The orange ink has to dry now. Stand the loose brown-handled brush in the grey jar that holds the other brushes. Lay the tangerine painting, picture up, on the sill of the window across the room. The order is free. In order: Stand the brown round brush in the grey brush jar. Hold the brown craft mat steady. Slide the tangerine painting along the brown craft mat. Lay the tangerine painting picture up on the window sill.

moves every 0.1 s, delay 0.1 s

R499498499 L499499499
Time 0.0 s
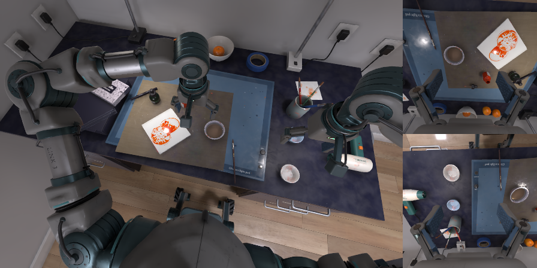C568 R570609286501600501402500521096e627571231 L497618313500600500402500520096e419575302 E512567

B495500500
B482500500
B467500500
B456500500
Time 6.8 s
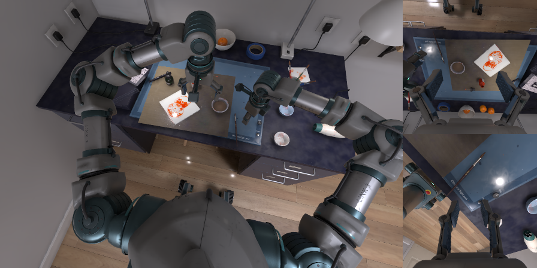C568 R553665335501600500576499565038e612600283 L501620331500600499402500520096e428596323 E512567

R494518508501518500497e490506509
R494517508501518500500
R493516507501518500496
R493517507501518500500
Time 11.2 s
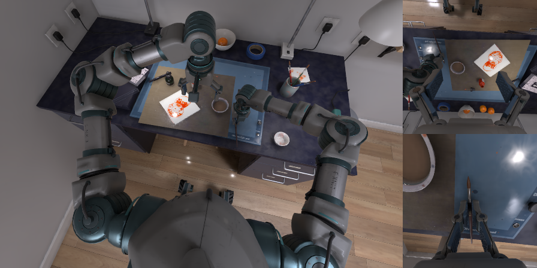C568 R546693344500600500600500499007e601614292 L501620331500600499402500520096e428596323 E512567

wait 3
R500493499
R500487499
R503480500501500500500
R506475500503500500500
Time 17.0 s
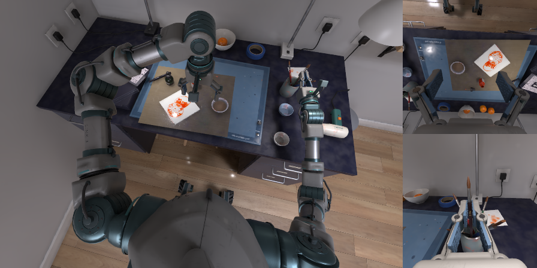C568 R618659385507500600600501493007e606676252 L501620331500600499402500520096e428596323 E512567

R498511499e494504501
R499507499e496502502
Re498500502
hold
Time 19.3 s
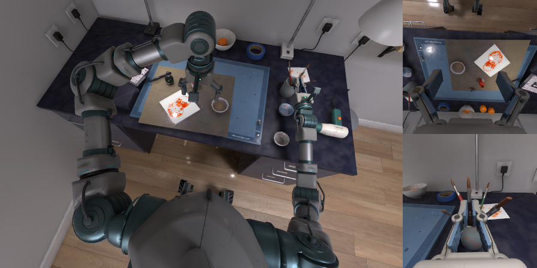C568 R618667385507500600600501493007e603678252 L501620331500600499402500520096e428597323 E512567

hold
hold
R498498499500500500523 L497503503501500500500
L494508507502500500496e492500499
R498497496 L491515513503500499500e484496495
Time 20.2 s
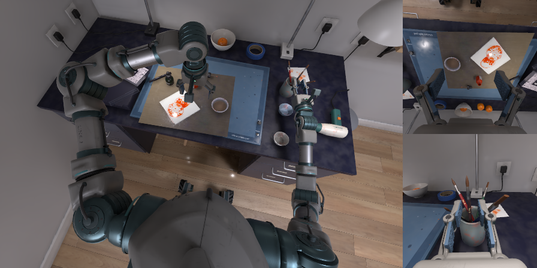C568 R618667381507500600600501493030e603681247 L495633343500600506402499520090e417596321 E512567

R496491468 L480535531506499498497
R496486464 L481534531507499498500
R496482461 L481534531507499499500
R496479459498499500500 L481535531507499499500
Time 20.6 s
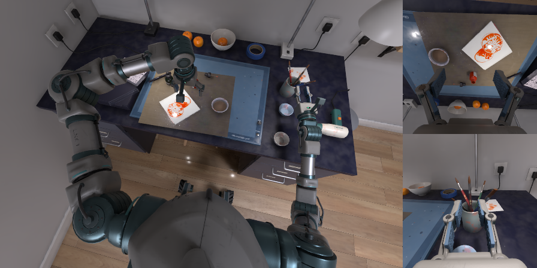C568 R617662366507501600600501493030e603686234 L487648356503599515402500519087e411604319 E512567

R495478458495499500500e511499471 L482535532507499498497
R494479459492498500500e517493473 L482534531507499498500
R494480460489497500500 L482534530507499499500
R494481462486496500500 L485534529506500499500e498515499
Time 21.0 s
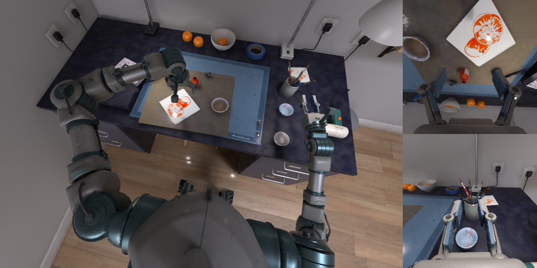C568 R615654348505510599600500495030e609683221 L479664370504597524401500517084e407612318 E512567

R494483463484495500500 L489534527505500499500
R494484463483495500500 L493532523504499499500
R494484463483496500500 L497531518503499499500
R494485467485496500500 L500526515
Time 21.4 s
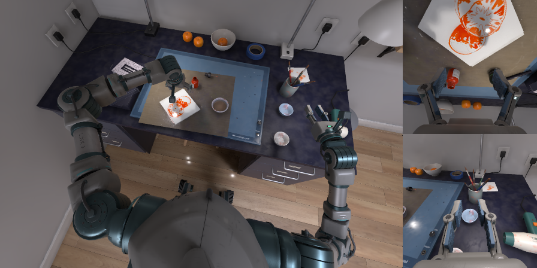C568 R613647332499533594600500501030e622672213 L475680381505596529401500517084e408619319 E512567

R495487472487496500500 L501522511
R496491480490497500500 L502515507
R497494487493498500500 L501509504
R499496493 L500503502
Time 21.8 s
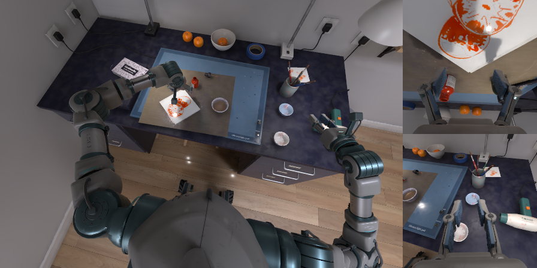C568 R611643321496548587600500505030e629663211 L475689386505595530401500516084e411623320 E512567

hold
R499498499
hold
hold
hold
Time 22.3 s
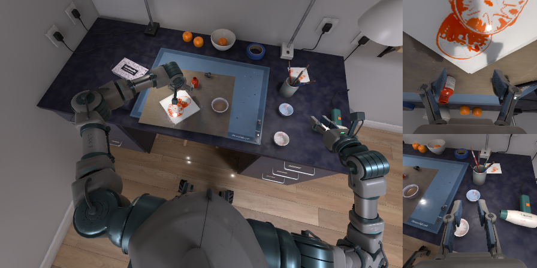C568 R611643320495550586600500506030e629663211 L475689387505595531401500516084e411623320 E512567

L499498499
R500499499 L499497498
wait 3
L499500500
L499501502
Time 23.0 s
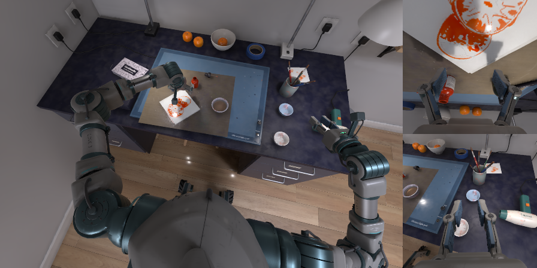C568 R611643320495550586600500506030e629663211 L475689386505595531401500516084e411623320 E512567

L499502503
L500502503
L500503503
L499502503
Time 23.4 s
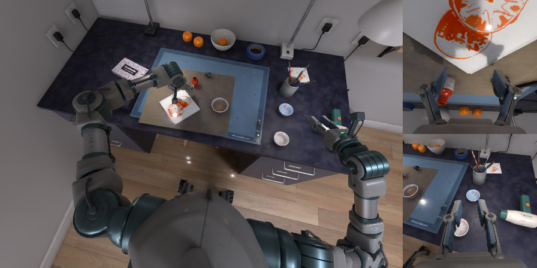C568 R611643320495550586600500506030e629663211 L475691388505595530401500516084e412624320 E512567

L499502503
L500502503
L500502503
L499502503
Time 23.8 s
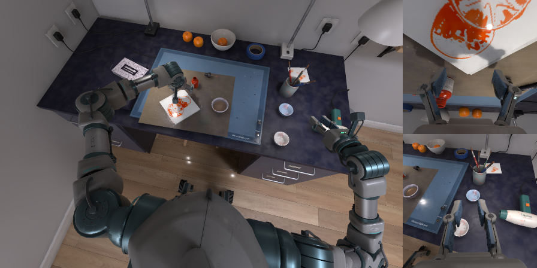C568 R611643320495550586600500506030e629663211 L475692390505595530401500516084e414625321 E512567

L499503502e505499502
L499504500
L499504499
L499504499
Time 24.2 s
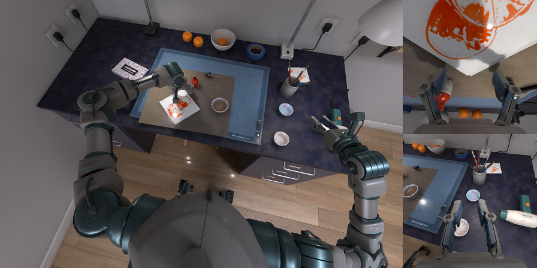C568 R611643320495550586600500506030e629663211 L475694391505595530401500516084e415625321 E512567

L499504499
L499504499500501500500
L499504499
L499498499500500500500
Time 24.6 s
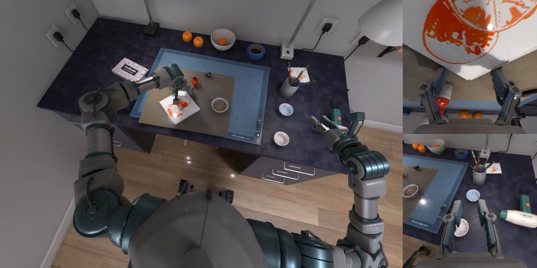C568 R611643320495550587600500506030e629663211 L475696391505595531401500517085e415626321 E512567

L499498499
hold
hold
hold
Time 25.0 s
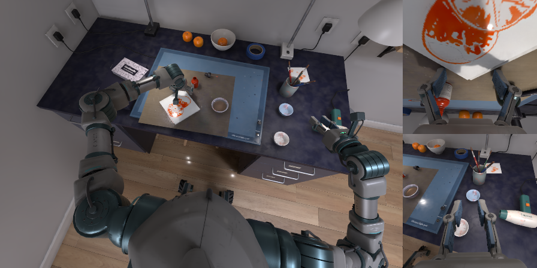C568 R611643320495550586600500506030e629663211 L475696391505595530401500517084e415626321 E512567

hold
L499498499
L499497499
L499497496
L498498493
L497498488
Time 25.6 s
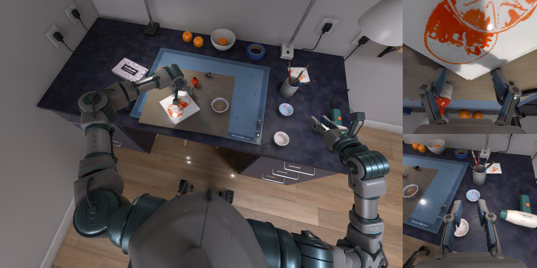C568 R611643320495550586600500506030e629663211 L475696389505595531401500517084e414626320 E512567

L496499483
L495499478
L495499475
L495499475
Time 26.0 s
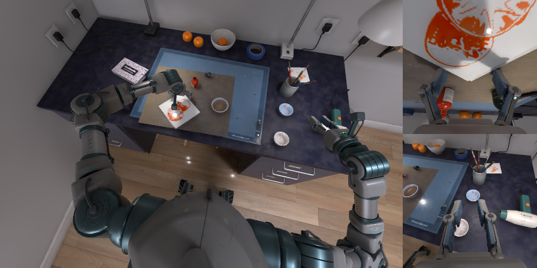C568 R611643320495550586600500506030e629663211 L474696380505595531401500517084e407626318 E512567

L495499475
L495499475e488497494
L495499475
L495499478
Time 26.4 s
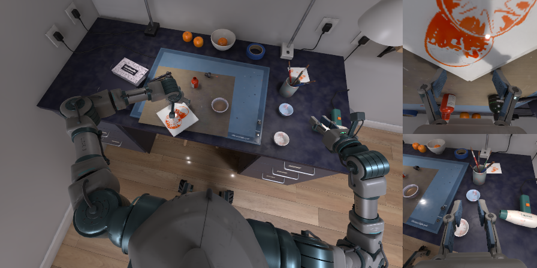C568 R611643320495550587600500506030e629663211 L472696370505595531401500517084e401625314 E512567

L496500481
L497499486
L498499491
hold
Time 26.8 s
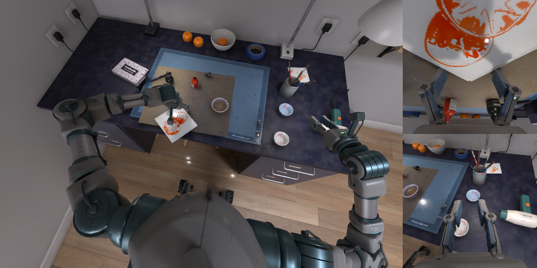C568 R611643320495550586600500506030e629663211 L471696364505595531401500517084e398625312 E512567

hold
L499499499
hold
L499498499
L500495500
L500492501500500500497
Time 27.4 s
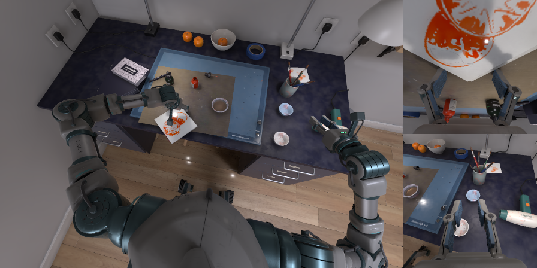C568 R611643320495550586600500506030e629663211 L471695363505595530401500517084e398625312 E512567

L500488501500500499500
L499485501500499498494
L499484500501499495500
L499485498501498491496
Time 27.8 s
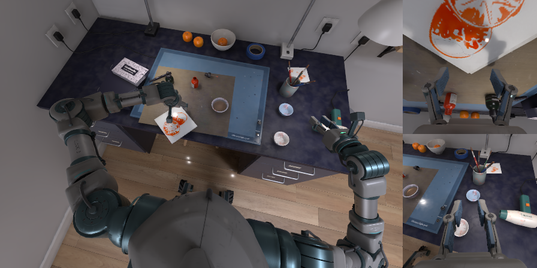C568 R611643320495550586600500506030e629663211 L471690364508595531401504516077e396623311 E512567

L498490495501497487500
L497494493501496484496
L496496492501496483500
L496496491501496483496e478501480
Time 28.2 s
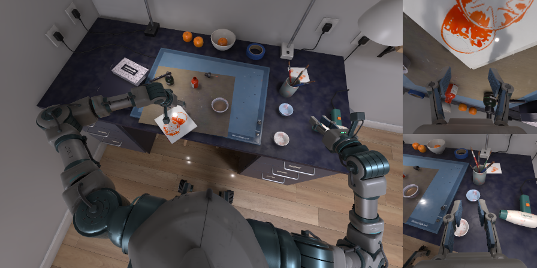C568 R611643321495550586600500506030e629663211 L470687362527590533404525511070e387624304 E512567

L496496490501496482500
L497496490502496482496
L497496490502496482500
L496496491501496482496
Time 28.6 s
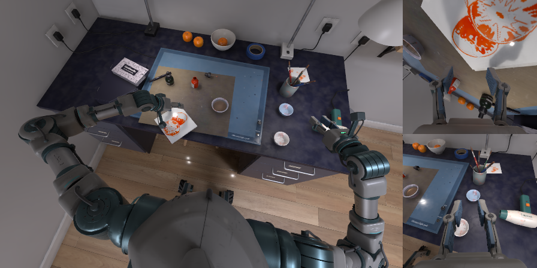C568 R611643320495550586600500506030e629663211 L469685358547579538413549505062e378625294 E512567

L496496491501496482500
L497496491502496482495
L496496490502496482500
L495496488501496483494
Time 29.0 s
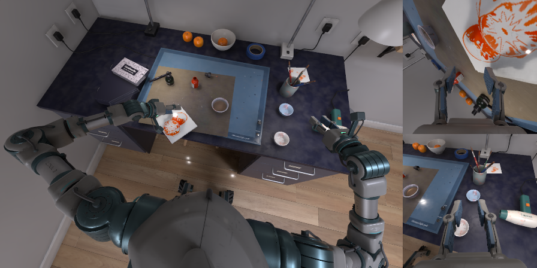C568 R611643321495550586600500506030e629663211 L468684354564563543429571502054e372625284 E512567

L493497483501496483500
L491497479501496483494
L490498477501497485500
Re500500500 L491499477501498488500e491500480
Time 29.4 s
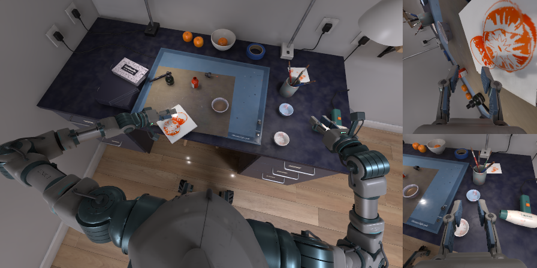C568 R611643321495550586600500506030e629663211 L464683346575546548448586499043e367624275 E512567

Re499500501 L492500476501498489500e493500482
L489500472501498488494e494496482
L485499464502497486500
L482500457502496484493
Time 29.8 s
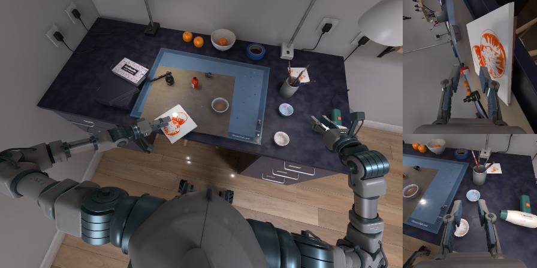C568 R611643321495550586600500506030e629663211 L458684334580530552465594499037e363621266 E512567

L481500456501496482500
L483502459501497482500
L485505463501497484500
L490510471501497487500
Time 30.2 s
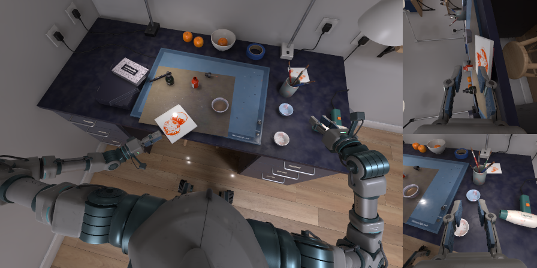C568 R611643321495550586600500506030e629663211 L450685316581509558490599499030e362617261 E512567

L497515481501498490500
L504519491501499494500
L508521500
L508518504
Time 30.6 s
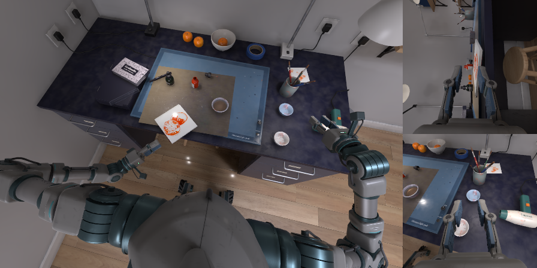C568 R611643321495550586600500506030e629663212 L451693312580500560500600500030e364628264 E512567

L506512503
L504506502
L502502500
L500499499500500500500
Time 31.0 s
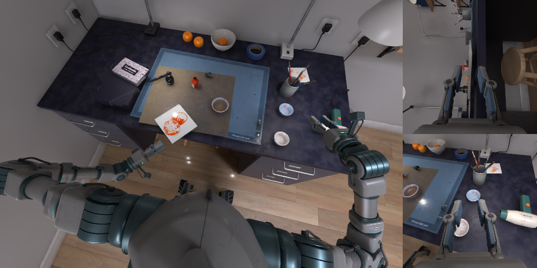C568 R611643321495550586600500506030e629663211 L453697313580500560500600500030e365632265 E512567

hold
hold
L502499501
L505499503
L509498505500499500500
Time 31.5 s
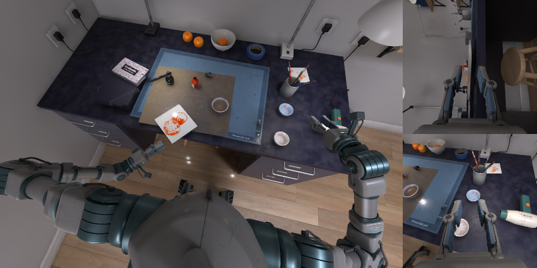C568 R611643321495550586600500506030e629663212 L454697314580500560500600500030e365633265 E512567

L513498507
L516498509500498500500
L517498510e506511508
L517498509500498500500e506510509
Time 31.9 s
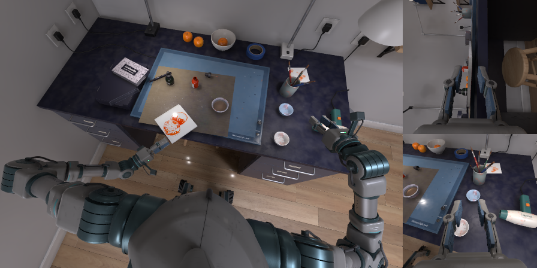C568 R611643321495550586600500506030e629663212 L460697318579500562500600500030e367637268 E512567

L514498507
L510498504500499500500
L506498503500499500500
L503498501
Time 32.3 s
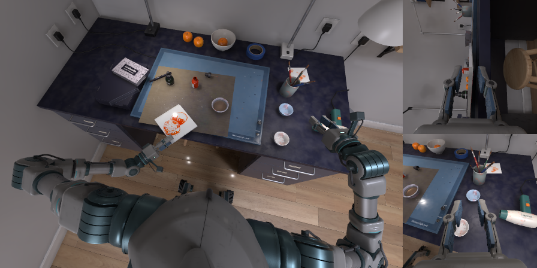C568 R611643321495550586600500506030e629663211 L465697321578500563500600500030e369640270 E512567

hold
hold
L500499500500500500470
hold
L500498499
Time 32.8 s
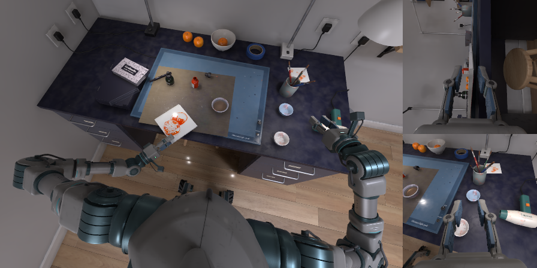C568 R611643321495550586600500506030e629663211 L465697321578500563500600500024e369640270 E512567

L499498499
hold
hold
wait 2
L500494499
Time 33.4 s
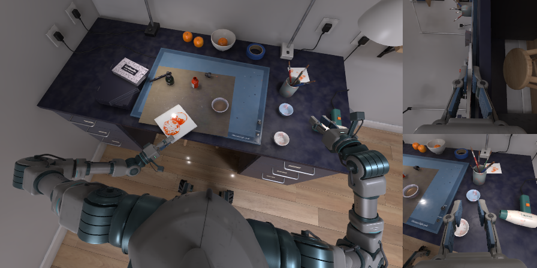C568 R611643321495550586600500506030e629663211 L465696321578500563500600500007e369640270 E512567

L501490499
L503484500
L507479500501499500500
L514476502501498500500
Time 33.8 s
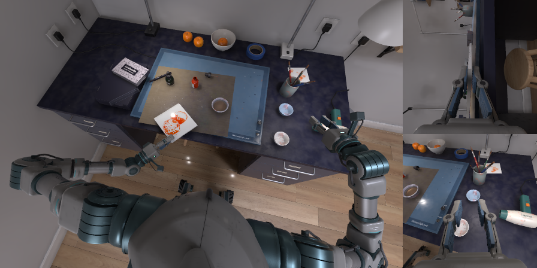C568 R611643321495550586600500506030e629663211 L466692321577501564500600499007e367637269 E512567

L521474504501497499500
L529474505501496499500
L534477506501495500500
L537478507500495500500
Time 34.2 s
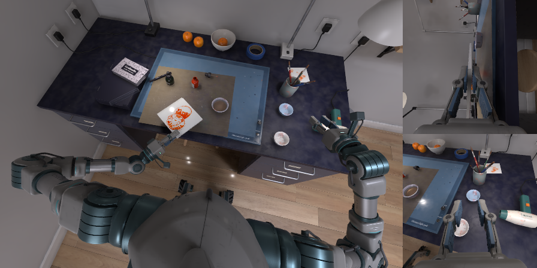C568 R611643321495550586600500506030e629663211 L477682323573500568500600500007e370642272 E512567

L538477507500495499500e521526521
L538477507501495500500
L538477507501494500500
L537477507501494500500
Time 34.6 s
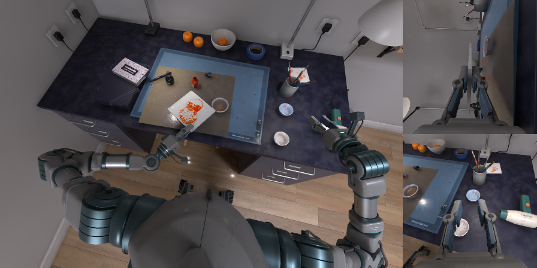C568 R611643321495550586600500506030e629663211 L493673327567500574500600500007e381654282 E512567

L537477506501495500500
L537477507501495500500
L537477507501495500500e547519528
L537478507500495500500e549515527
